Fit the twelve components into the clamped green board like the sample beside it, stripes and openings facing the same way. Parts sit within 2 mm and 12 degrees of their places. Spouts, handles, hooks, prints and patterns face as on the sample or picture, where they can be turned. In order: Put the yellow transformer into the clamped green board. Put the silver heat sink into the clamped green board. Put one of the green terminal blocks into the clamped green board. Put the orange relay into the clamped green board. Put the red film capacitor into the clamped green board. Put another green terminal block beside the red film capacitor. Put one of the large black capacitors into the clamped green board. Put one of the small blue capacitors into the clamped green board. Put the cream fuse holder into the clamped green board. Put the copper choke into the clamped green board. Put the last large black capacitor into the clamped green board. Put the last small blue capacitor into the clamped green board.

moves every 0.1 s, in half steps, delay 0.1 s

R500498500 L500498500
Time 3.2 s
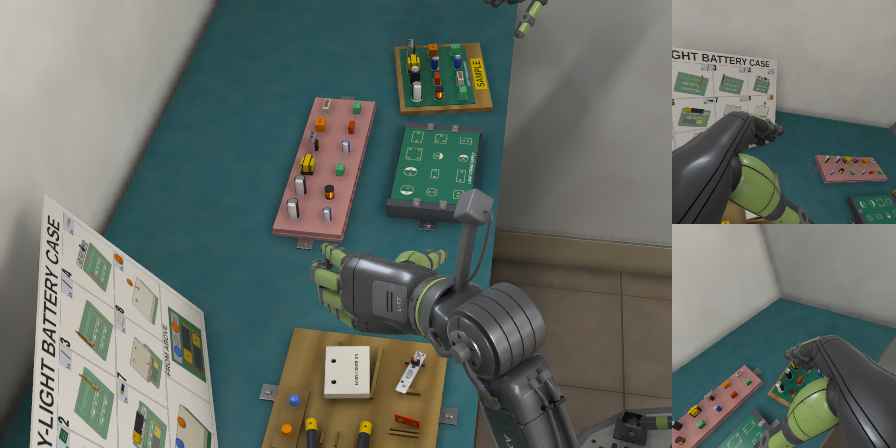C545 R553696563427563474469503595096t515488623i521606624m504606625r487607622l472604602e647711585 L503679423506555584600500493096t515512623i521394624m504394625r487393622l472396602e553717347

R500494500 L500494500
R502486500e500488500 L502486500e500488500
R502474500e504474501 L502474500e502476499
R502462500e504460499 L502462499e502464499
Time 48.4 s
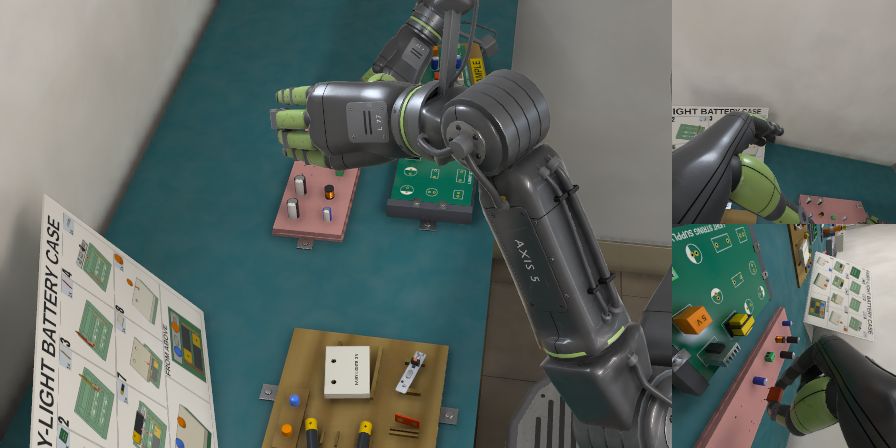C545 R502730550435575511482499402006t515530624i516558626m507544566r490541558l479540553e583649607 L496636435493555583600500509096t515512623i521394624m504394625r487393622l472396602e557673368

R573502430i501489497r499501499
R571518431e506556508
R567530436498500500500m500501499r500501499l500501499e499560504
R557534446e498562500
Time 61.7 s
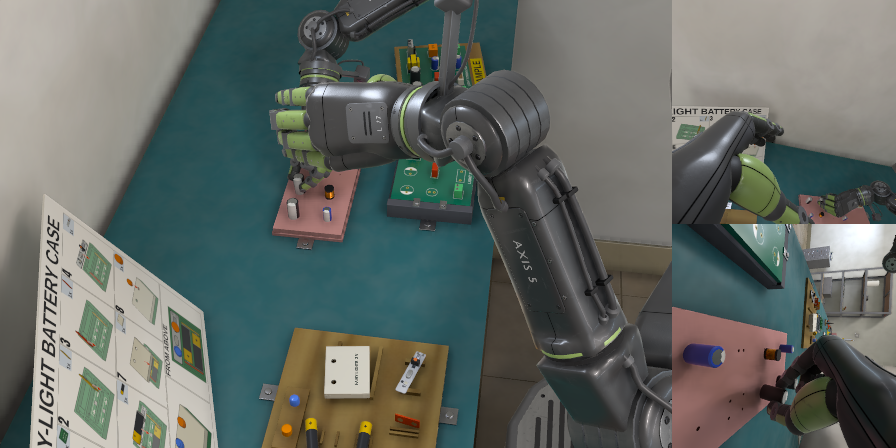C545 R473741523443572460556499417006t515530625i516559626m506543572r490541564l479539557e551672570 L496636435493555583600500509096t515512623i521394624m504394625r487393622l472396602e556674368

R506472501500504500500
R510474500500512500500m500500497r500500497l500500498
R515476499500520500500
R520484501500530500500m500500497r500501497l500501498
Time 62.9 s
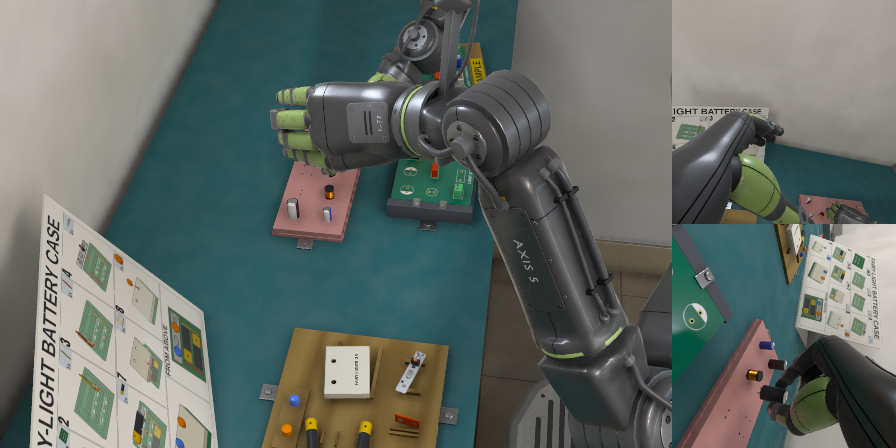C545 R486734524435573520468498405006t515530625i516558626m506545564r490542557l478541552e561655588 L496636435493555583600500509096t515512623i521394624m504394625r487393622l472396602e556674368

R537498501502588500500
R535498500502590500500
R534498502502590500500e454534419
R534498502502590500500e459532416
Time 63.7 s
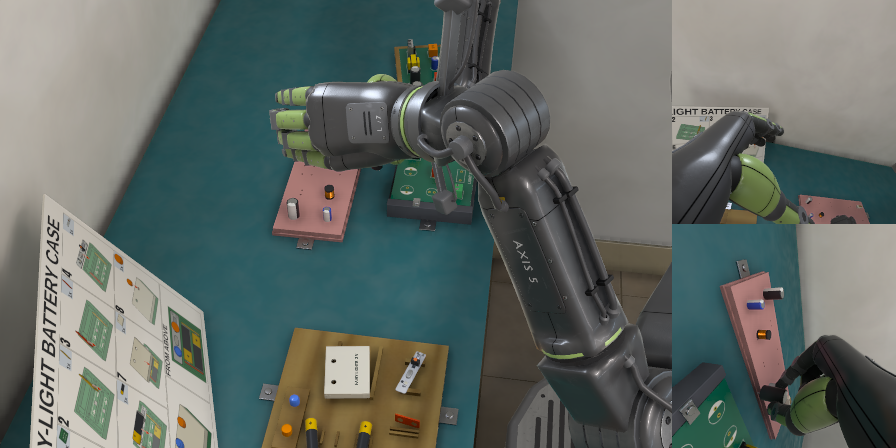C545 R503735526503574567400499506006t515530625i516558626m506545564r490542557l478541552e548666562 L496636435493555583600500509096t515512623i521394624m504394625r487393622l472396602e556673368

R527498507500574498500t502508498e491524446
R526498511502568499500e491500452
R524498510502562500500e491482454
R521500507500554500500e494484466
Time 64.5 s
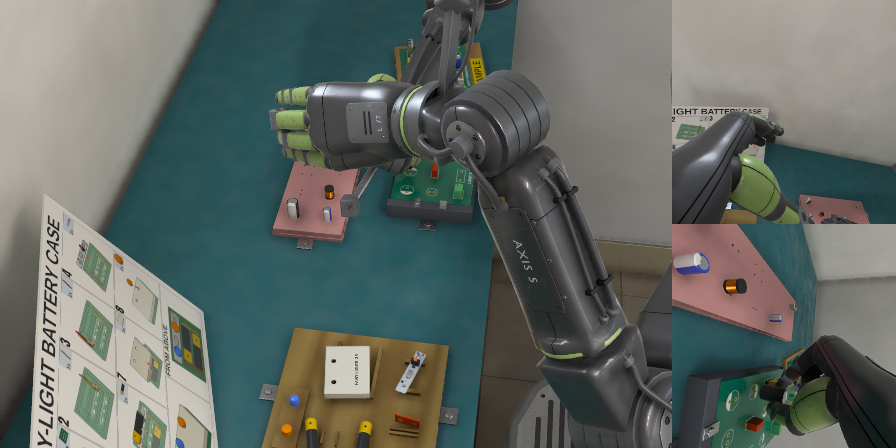C545 R514736528554574540439501580006t516530625i516558626m506545564r490542557l478541552e545668546 L496636435493555583600500509096t515512623i521394624m504394625r487393622l472396602e556673368

R503504503
R503500503500502500500
hold
hold
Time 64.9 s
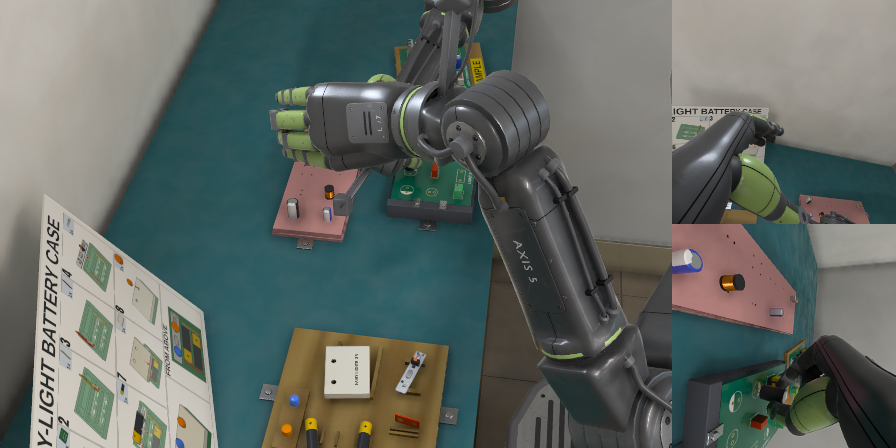C545 R515737528556574538444501583006t516530625i516558626m506545564r490542557l478541552e544669545 L496636435493555583600500509096t515512623i521394624m504394625r487393622l472396602e556673368

hold
R501502502497500497500
R500504506496500493500
R502504507
R503504503
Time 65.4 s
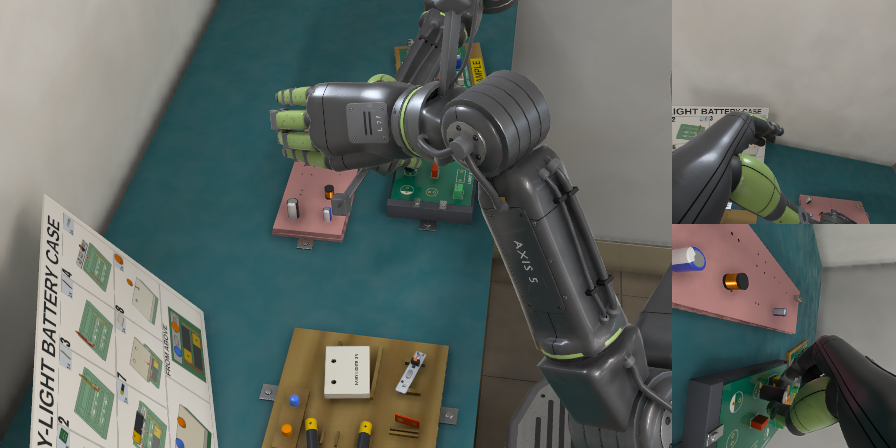C545 R514737529558573536444504583006t516530625i516558626m506545564r490542557l478541552e545669545 L496636435493555583600500509096t515512623i521394624m504394625r487393622l472396602e556673368

R504506501
R502506500
R502506500
R501504502
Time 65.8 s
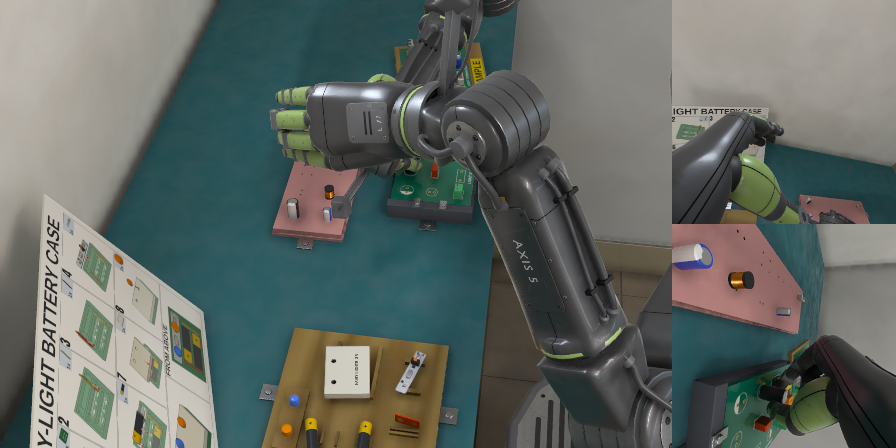C545 R515739529559573536444504583006t516530625i516558626m506545564r490542557l478541552e545670545 L496636435493555583600500509096t515512623i521394624m504394625r487393622l472396602e556673368

hold
hold
Rt501506498i501494498e501512502
R501498502t500502499i500498499
Rt500499500i500501500
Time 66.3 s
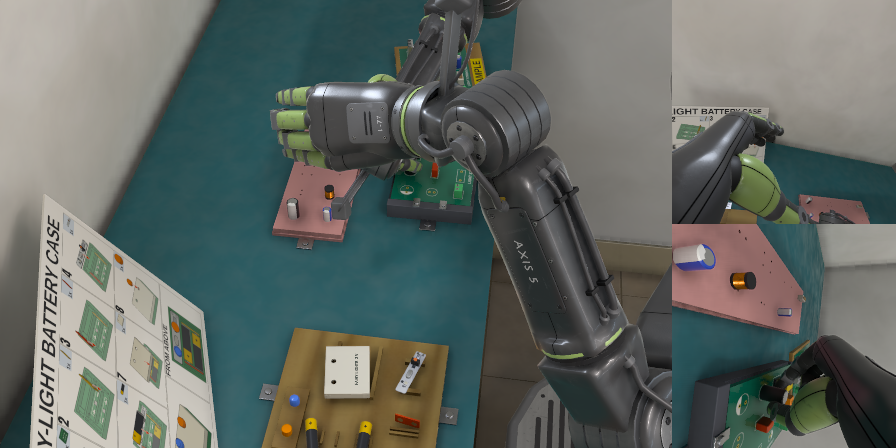C545 R514739529558573536444504583007t515530625i516558626m506545564r490542557l478541552e545671545 L496636435493555583600500509096t515512623i521394624m504394625r487393622l472396602e556674368

R502496500t500497500i499503500
R502494500t500495500i499505500
R502492500t500488500i499516499m500500502r500498503l501498502
R500490500500498502500t500492500i499513499m500497505r501497504l501498503
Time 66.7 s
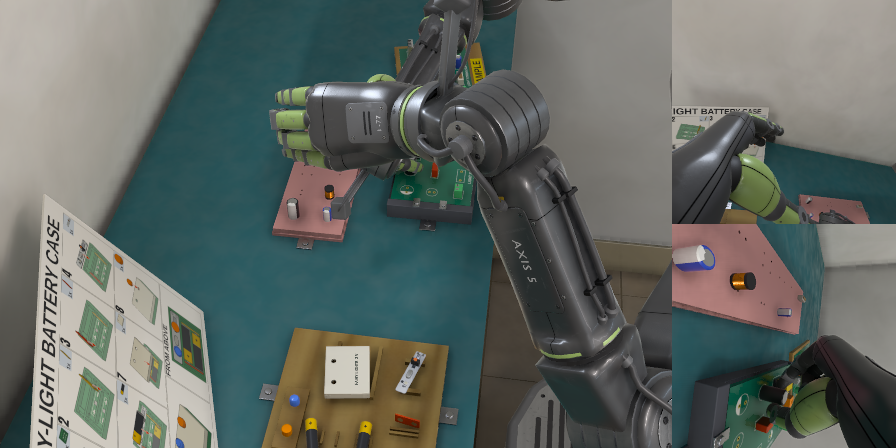C545 R514739529559573536444504583011t515527624i516561626m506545564r490542557l478541552e545672545 L496636435493555583600500509096t515512623i521394624m504394625r487393622l472396602e556674369

R497488497500494502500t500497500i500508500m500499504r500499506l501498503
R483490485500486502500i500501500m500500506l500500505
R470494472500476502500t500502500m500501506r500501503l500501503e499506469
R456496460500464502500r500500502l500500503e498516456
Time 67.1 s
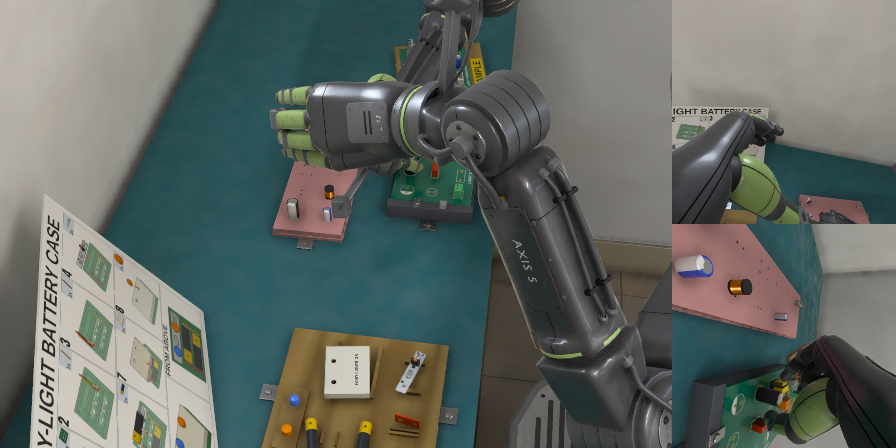C545 R512737527556573539440504580023t515520624i515573626m506543569r490540563l479539556e545670544 L496636435493555583600500509096t515512623i521394624m504394625r487393622l472396602e556674368

R446498452500456502500r500500502e503522455
R439498446499452504500e505526456
R437500445499450504500e508530461
R439500448499450504500e509528465
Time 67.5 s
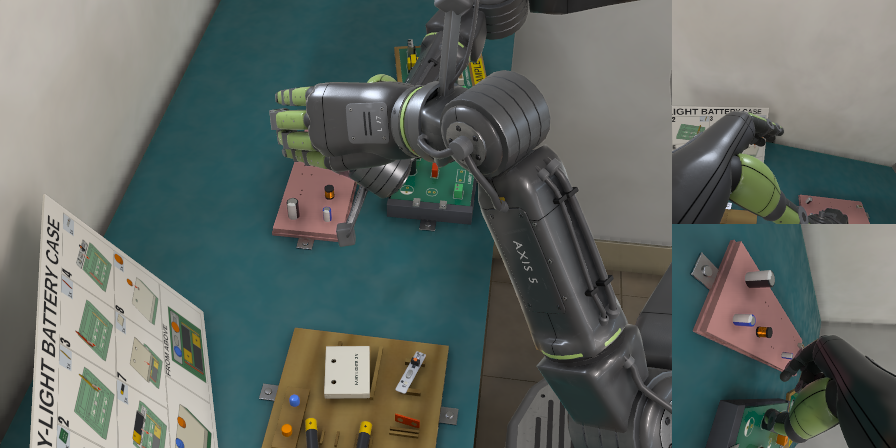C545 R500737518541574554419503558022t515521624i515573625m506544574r490540565l478539559e545674535 L496636435493555583600500509096t515512623i521394624m504394625r487393622l472396602e556674368

R442502451499452506500e507524471
R452504459499460504500e508522477
R463506468497468503500e506520483
R478506480497480503500e506516491
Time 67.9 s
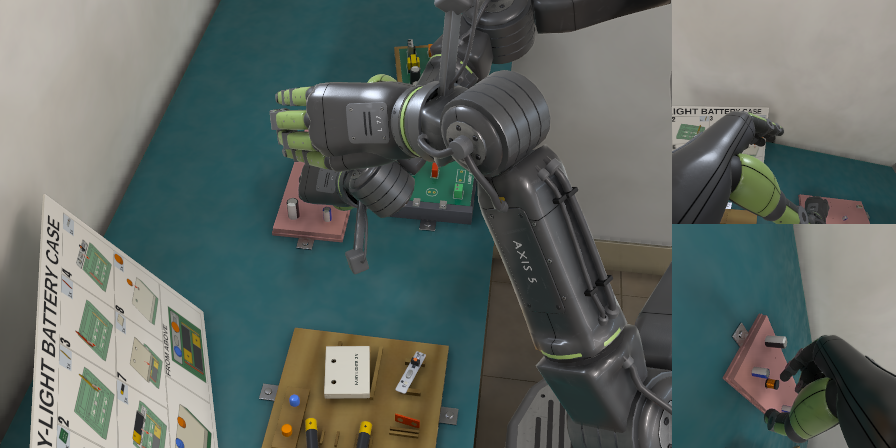C545 R488738508521575563405501531022t515521624i515573625m506544574r490540566l478539559e547680529 L496636435493555583600500509096t515512623i521394624m504394625r487393622l472396602e556674368

R492504492500490502500e504516491
R498502500e505508497
hold
hold
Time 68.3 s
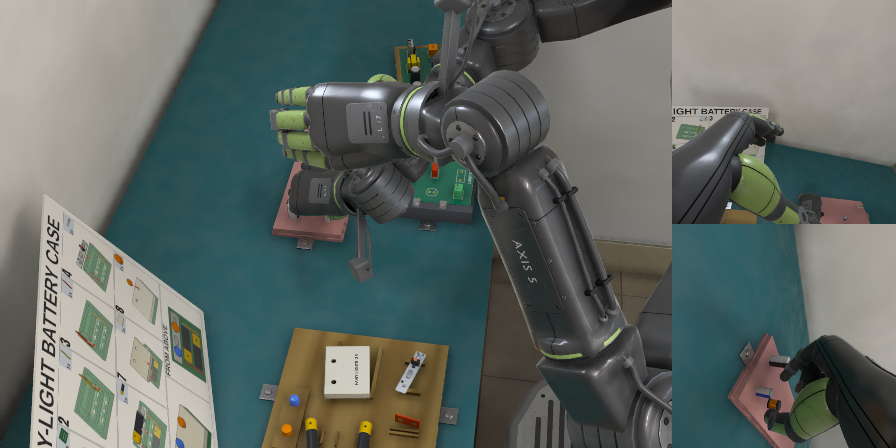C545 R483739505512575565402500519022t515521624i515573625m506544574r490540566l478539559e548682528 L496636435493555583600500509096t515512623i521394624m504394625r487393622l472396602e556674368

hold
R503502505500498500500t500505500i500495500
R502508509
R501516511t500505500i500495500e507518504
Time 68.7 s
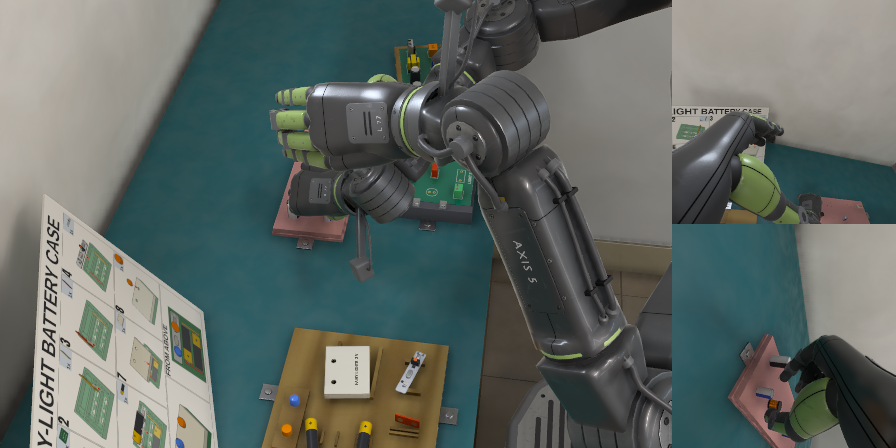C545 R483740505512575565402500518019t515523624i515571625m506544574r490540566l478539559e548682528 L496636435493555583600500509096t515512623i521394624m504394625r487393622l472396602e556674368

R502518509t500505500i500495500e510526500
R503514505t500504500i500495500e509522496
R503508503t500504500i500495500e507514496
Rt500504500i500495500
